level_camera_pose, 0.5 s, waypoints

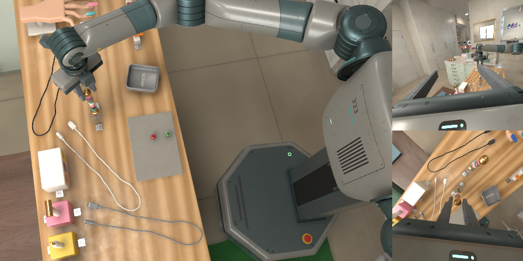R -221 1099 474, 0 100 0, 67 0 74, 30. L -23 832 -60, -70 7 71, 72 0 70, 128. Base. Camera 2115, 8 95 31, 100 -9 0
R445775368500600500567500574030 L494708235430507571572500570128 B500500500

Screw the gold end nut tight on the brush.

R445775368500600500448500585030 B499500500
